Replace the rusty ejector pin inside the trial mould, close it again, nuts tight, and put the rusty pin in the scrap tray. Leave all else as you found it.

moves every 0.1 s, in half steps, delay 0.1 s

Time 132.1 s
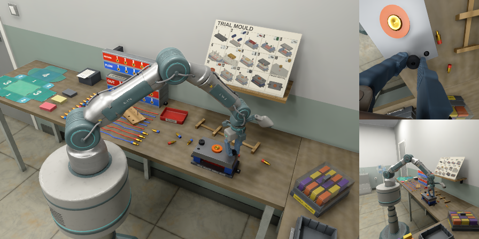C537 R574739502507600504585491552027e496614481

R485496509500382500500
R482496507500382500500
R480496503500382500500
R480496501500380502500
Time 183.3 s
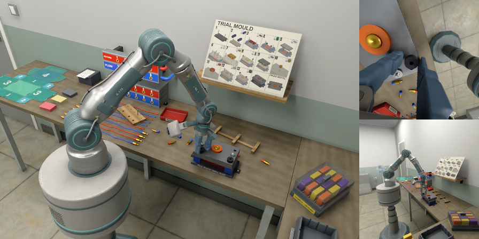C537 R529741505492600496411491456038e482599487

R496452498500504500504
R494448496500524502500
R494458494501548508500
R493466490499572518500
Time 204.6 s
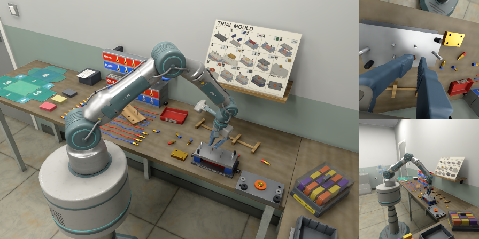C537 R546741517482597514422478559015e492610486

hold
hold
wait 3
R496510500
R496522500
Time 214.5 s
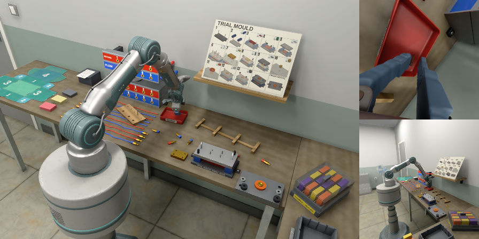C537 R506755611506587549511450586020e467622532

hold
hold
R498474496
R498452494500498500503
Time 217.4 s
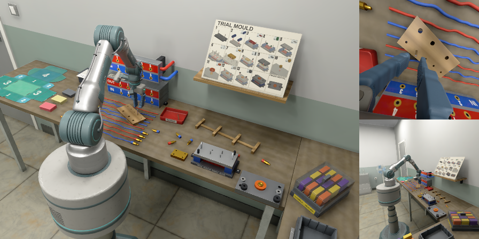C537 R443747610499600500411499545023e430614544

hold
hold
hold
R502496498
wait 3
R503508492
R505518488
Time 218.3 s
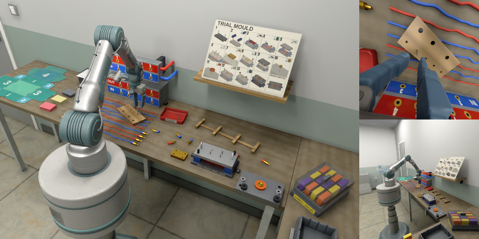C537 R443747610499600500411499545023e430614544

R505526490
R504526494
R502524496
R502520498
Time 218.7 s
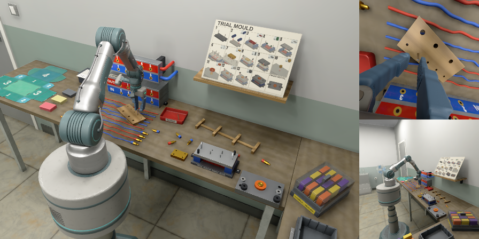C537 R444753608499600500411499545023e431617545

R502510496
R504502494
R504498496
hold
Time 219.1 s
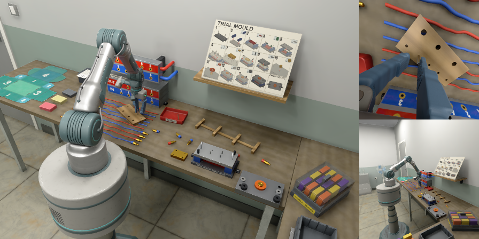C537 R445756608499600500411499545023e431619546

hold
R500496496500500500477
hold
hold
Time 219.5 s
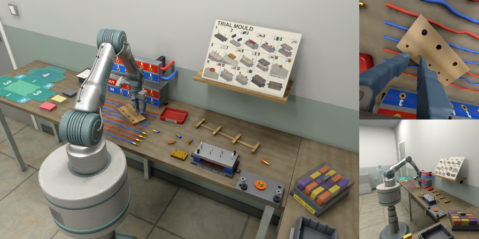C537 R445756608499600500411499545023e432619546

R500498498
hold
hold
hold
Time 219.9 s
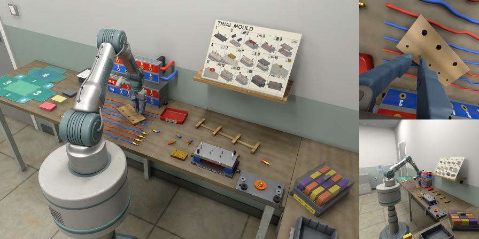C537 R445756608499600500411499545017e432619546

hold
hold
hold
R500482498
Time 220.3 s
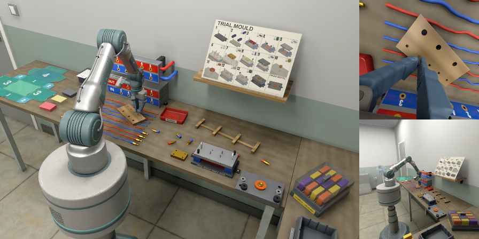C537 R445756608499600500411499545004e432619546

R502466496
R509456489
R521452481
R543448461498500502500
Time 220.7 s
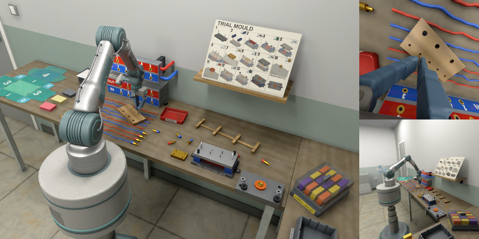C537 R446751608499600501411499545004e432615544

R566444441496498502500
R583448426494498502500
R589454420
R591462420496500500500
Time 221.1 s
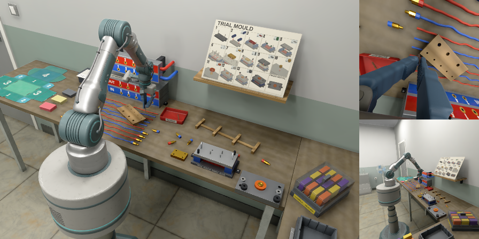C537 R461739594497600499410498544004e438605535

R593466420494500500500
R595470417
R595472417496500498500
R595472417
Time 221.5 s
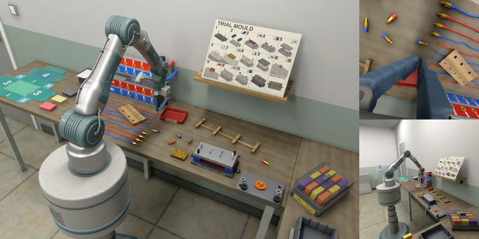C537 R478733580496600496410498544004e448598524

R595474417
R595476415496500498500
R593476418
R593476420498500496500
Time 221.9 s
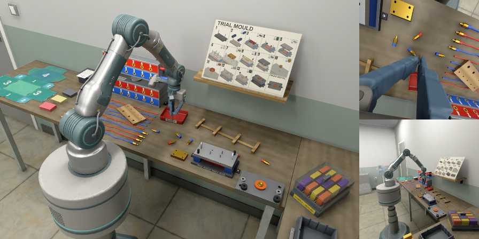C537 R501727559497600495410499544004e457594513

R595478417
R595480417500502496500
R595482417
R593488418502500496500
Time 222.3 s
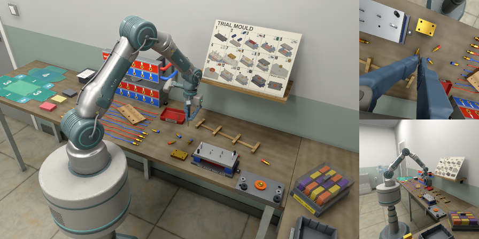C537 R521723542498600495411501545004e465593503

R593496418502500496500
R589512422502502498500
R581528428504502498500
R562540444504500500500
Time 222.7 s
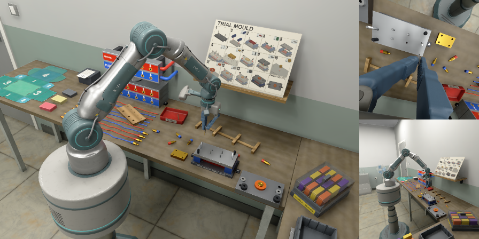C537 R540724524499600498411500545004e475595494

R541544461504500500500
R521546481
R506546494
R498536500
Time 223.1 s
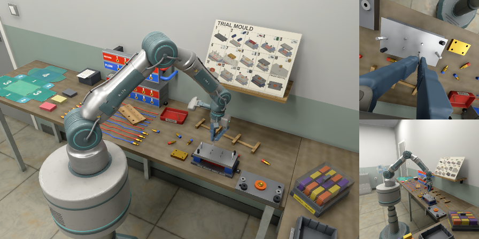C537 R549733517499600500411499545004e484603490

R496524500
R496510500502500500500
hold
hold
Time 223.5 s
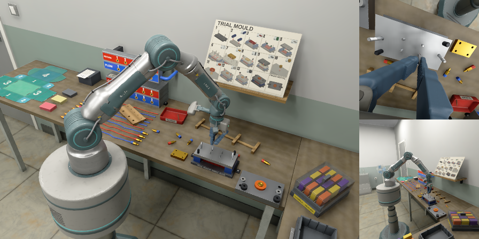C537 R549739517499600501411499545004e487606491

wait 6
R496498500
R494498502
hold
R496496500
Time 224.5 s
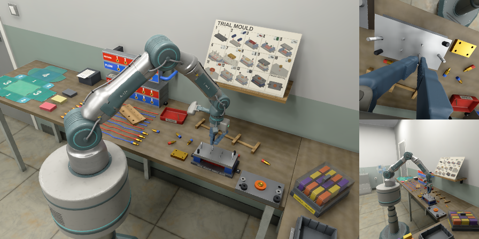C537 R548739517499600501411499545004e487606491

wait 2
R498498500
R498500500
R498502500
R498504500
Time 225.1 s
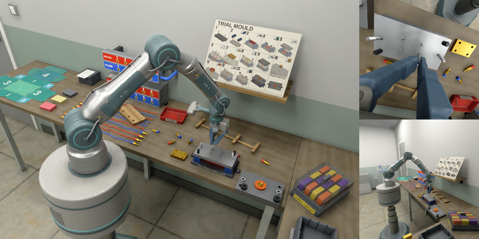C537 R548739517499600501411499545004e487606491

R498506500
R498508500
R496508500
R496508500
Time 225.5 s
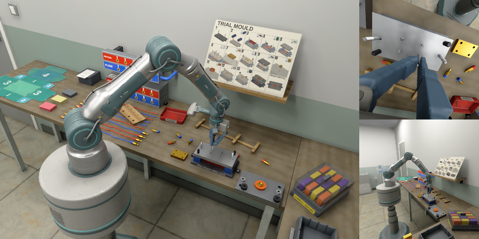C537 R548741517499600501411499545004e488607491

R496508500
R498510498
R498510498
R498508500
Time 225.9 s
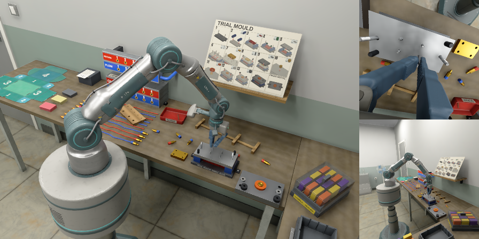C537 R548744517499600501411499545004e489609492

R496508500
R496508500
R498508500
R498508500
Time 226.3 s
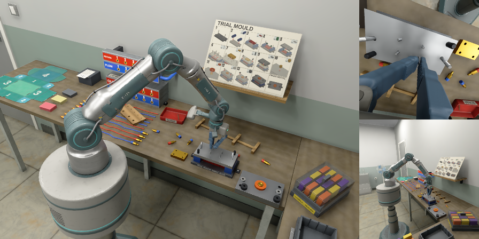C537 R548746517499600501411499545004e490610492

R498506498
R496504498
hold
hold
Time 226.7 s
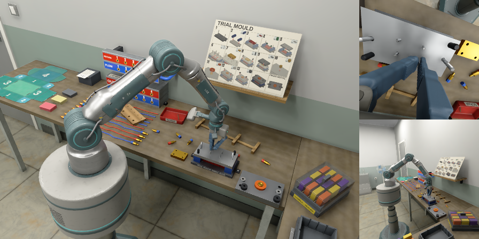C537 R548748517499600501411499545004e490611492

hold
R496498500500500500510
R496498500500500500509
hold
hold
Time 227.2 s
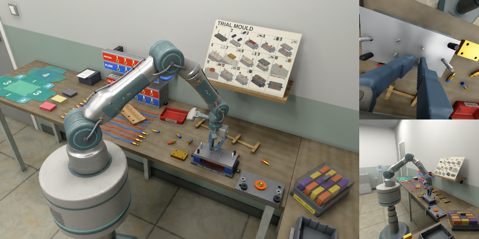C537 R548748517499600501411499545016e491611493

hold
hold
hold
R496474500
R496452500500502500540
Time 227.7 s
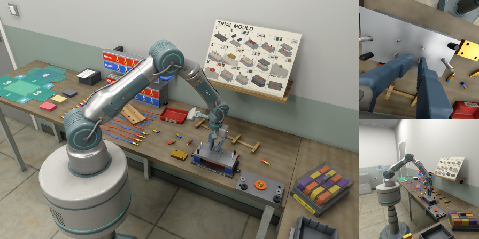C537 R548748517499600501411499545015e491611493

R492446501500512498540
R484454499498526498540
R464456500498548500540
R446454504500566500521
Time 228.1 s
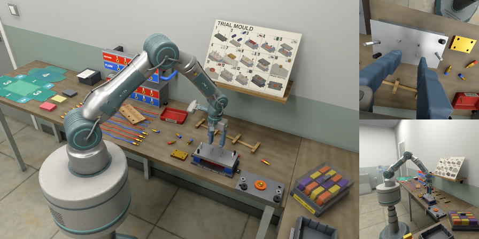C537 R546738518500600500418500557054e486605491

R430464507500576500500
R420484509500578500500
R417508512500578500500
R419524515502576500500
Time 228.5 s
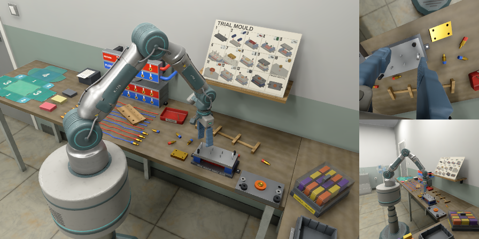C537 R531733519500600500462500592062e476596491

R425540521504574502500
R432552527504572502500
R442556526504566500500
R452554525506558498500
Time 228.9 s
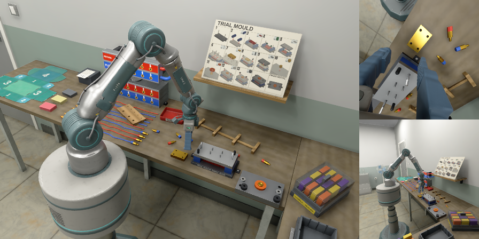C537 R516742524500600502516498599062e473595496

R465546518506546498500
R477538512504534500500
R488530507502518500500
R496524500
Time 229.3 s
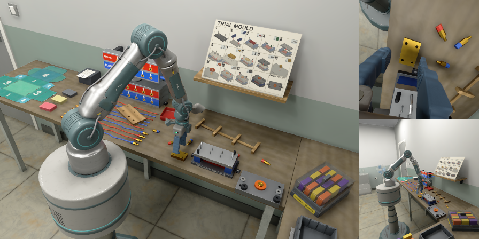C537 R510751528502600504544495590062e475600502

R498514498
hold
hold
hold
hold
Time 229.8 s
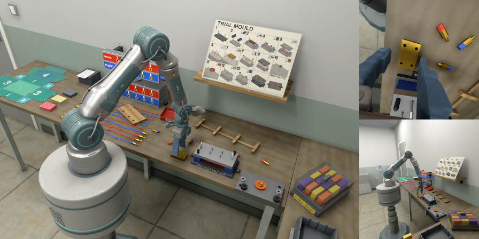C537 R510755528502600505546495589062e477603504

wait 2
R500514500
R500530500
R500534498
R498530498
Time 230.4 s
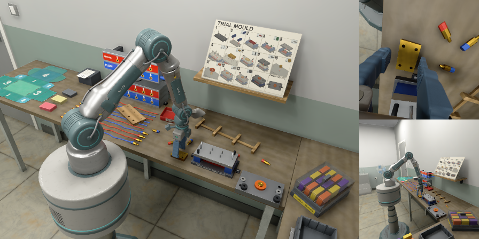C537 R510759528502600504546495589062e478605505

R498524498
R496520498
R496510496
R496504496
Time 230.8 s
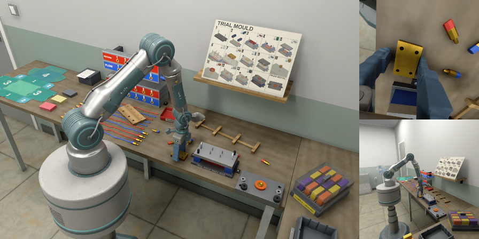C537 R510765528502600504546495589062e481610507

hold
R498498498
R498498498500502500478
hold
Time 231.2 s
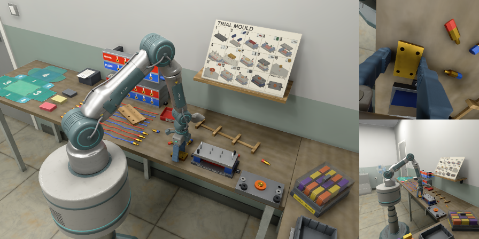C537 R510765528502600505546495589062e482610507

hold
R498498498
hold
hold
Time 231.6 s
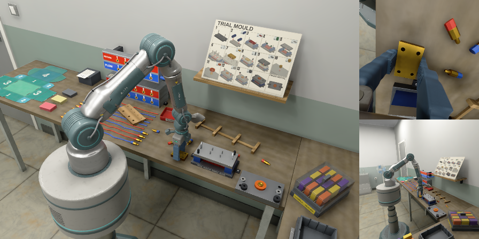C537 R510765527502600505547495588048e482610507

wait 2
R496472498
R496442498
R498410498
R500392498
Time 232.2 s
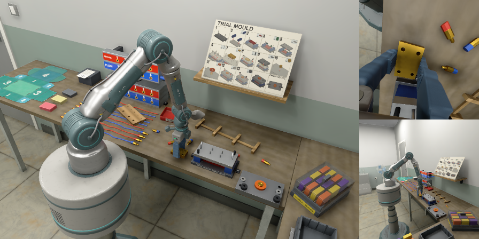C537 R509758527502600505547495588048e479606505

R504388498
R516398497
R545426489
R575456481500498500500
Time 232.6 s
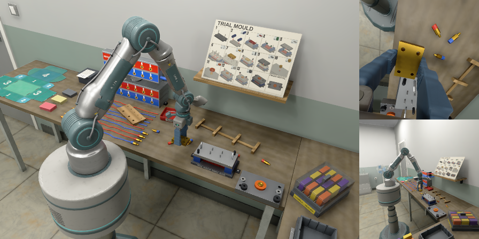C537 R511739527502600505547495588048e468592497

R594480474
R602492471
R602494471
R600494471
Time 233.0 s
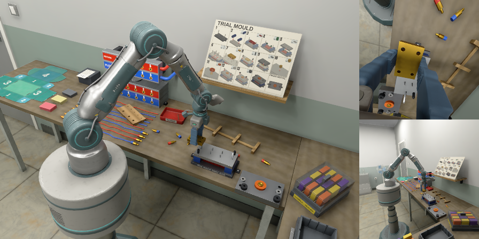C537 R533734521501600505546495589048e475594491

R594500474
R585508476
R559522484
R530532492
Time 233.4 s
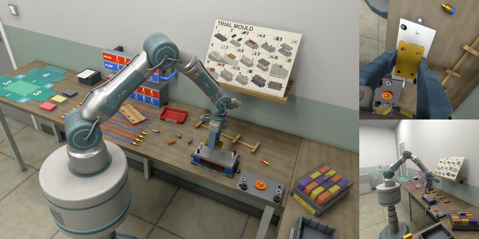C537 R553736515502600505546495588048e486603488

R508528497
R500518500
hold
R496498500
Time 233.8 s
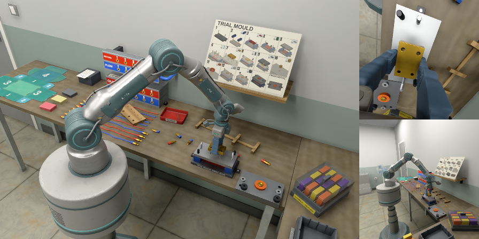C537 R555742515502600505546494589048e490609488

hold
hold
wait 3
R498494498498500500500
R498496498
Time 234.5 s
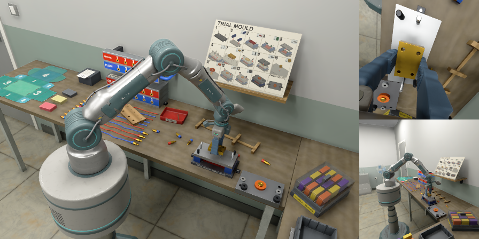C537 R555742515502600505546494588048e490609488

R496500500
R496500500
R496502500
R498504498
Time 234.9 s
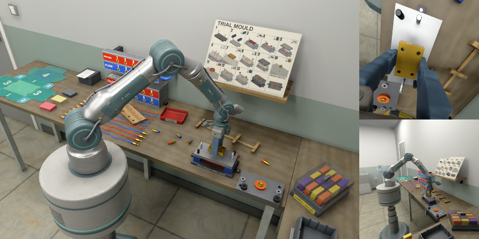C537 R555743515502600505546495589048e491610489

R498506498
R496504498
R496504500
R496506500
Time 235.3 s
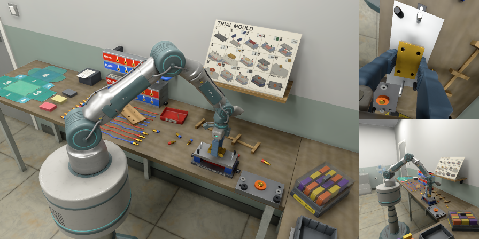C537 R555746515502600505546495589048e492611489

R498506500
R498504500
R498502498
R496502498
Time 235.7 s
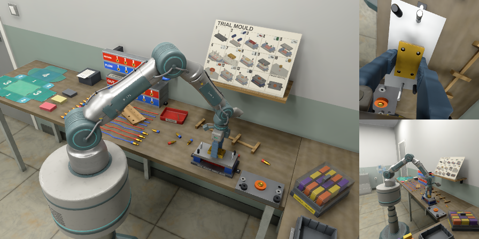C537 R555748515502600505546495589048e493612489

hold
hold
R496500502500500500514
R498500502
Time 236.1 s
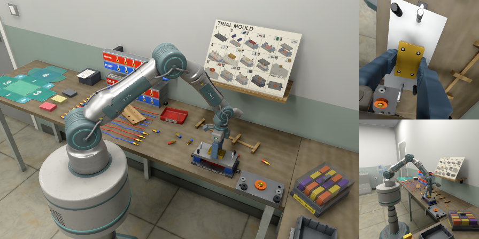C537 R555749515502600505546495589048e493613489

hold
R498500502
hold
hold
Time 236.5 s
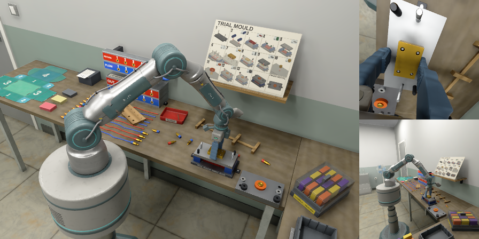C537 R555749515502600504546495589062e493613490

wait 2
R496478500
R496456500500502500480
R496452494504512506500
R493462484509524513500
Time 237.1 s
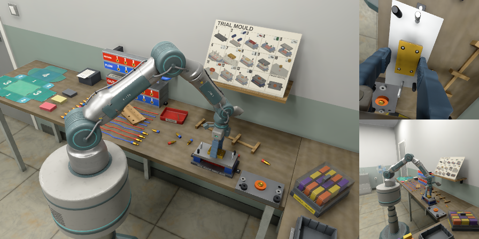C537 R555746515502600504546495588062e491611489

R494474466516542523500
R493478452520558533500
R494484440523564539500
R496490436525564538500
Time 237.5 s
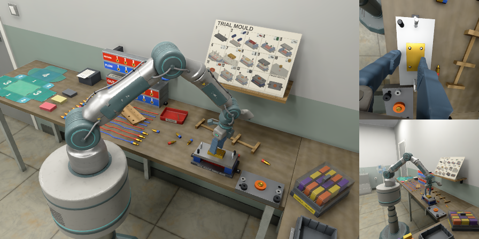C537 R554739509489598516572496570042e493609481

R498498434525562538500
R500502434524560536500
R506506433524558536500
R512510435526558536500
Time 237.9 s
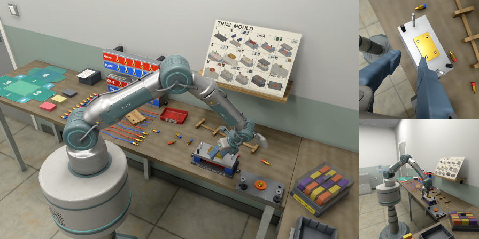C537 R554738496477589539593509535042e500615464

R516516435526558536500
R520518437526558534500
R522520436526556534500
R524520436528556536500
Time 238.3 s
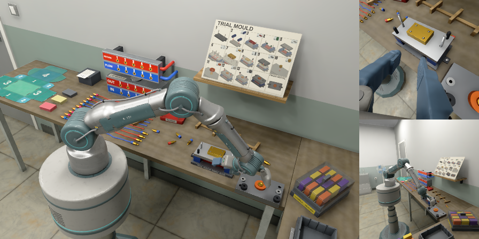C537 R557741482478572565595532496042e505627446

R528524438528554536500
R530526438528554534500
R532528440530552534500
R534530440530550536500
